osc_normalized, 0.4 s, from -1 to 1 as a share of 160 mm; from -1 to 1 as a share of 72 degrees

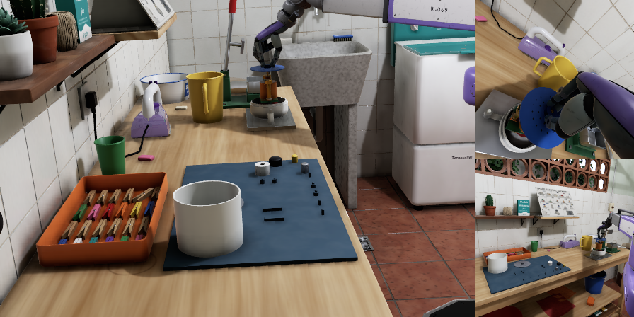R 335 -700 189, 1 0 -100, 74 -67 1, 13, tips 14 33 122, 23 61 123, 6 62 123, -8 28 65, -17 31 57. Base. Camera 1371 894 513, -47 -82 -32, -86 51 -6

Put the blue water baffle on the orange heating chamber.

[0.000, -0.005, -0.118, 0.000, 0.000, 0.000, 1.00, 0.000, 0.000, 0.000, -0.004, 0.008, -0.001, 0.000, 0.000, 0.000, 0.001, 0.006, -0.010, 0.000, 0.000, 0.000, 0.000, 0.000, 0.000]
